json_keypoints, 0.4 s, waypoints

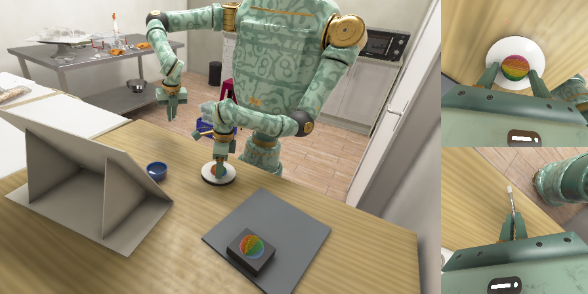R 398 -219 103, -7 -14 -99, -88 48 -1, 6. L 432 77 29, 1 1 -100, -81 -59 -1, 65. Base. Camera 967 501 554, -66 -53 -54, -66 75 7
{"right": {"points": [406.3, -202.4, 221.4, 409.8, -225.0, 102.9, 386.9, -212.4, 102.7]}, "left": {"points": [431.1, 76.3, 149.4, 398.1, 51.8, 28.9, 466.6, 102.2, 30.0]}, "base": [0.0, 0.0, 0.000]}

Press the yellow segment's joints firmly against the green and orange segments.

{"right": {"points": [406.3, -202.4, 221.4, 407.1, -223.5, 102.8, 389.6, -213.9, 102.7]}, "left": {"points": [429.1, 78.3, 151.1, 395.8, 54.1, 30.6, 464.8, 103.9, 31.5]}, "base": [0.0, -0.1, 0.000]}
